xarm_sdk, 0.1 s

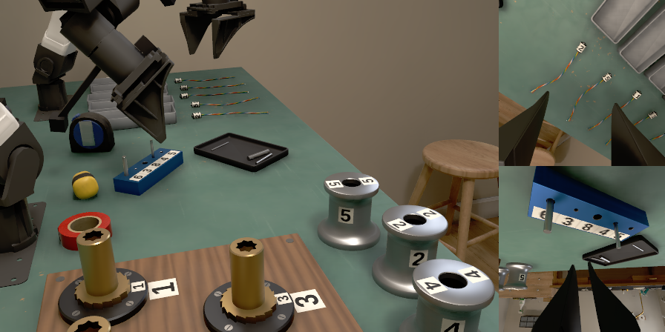R 263 -176 74, 66 -11 -75, 2 99 -13, 16. L 388 133 134, 2 0 -100, -50 87 -1, 75. Camera 227 -897 329, 22 89 -40, 97 -25 -3
right.set_servo_cartesian([262.9, -175.6, 74.0, -170.2, 40.7, -174.9])
right.set_gripper_position(177)
left.set_servo_cartesian([388.4, 133.3, 134.1, -179.3, 1.0, -150.2])
left.set_gripper_position(850)

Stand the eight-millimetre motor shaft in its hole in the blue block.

right.set_servo_cartesian([285.1, -169.6, 74.3, -171.0, 33.6, -172.2])
left.set_servo_cartesian([388.4, 133.3, 134.1, -179.4, 1.0, -150.2])
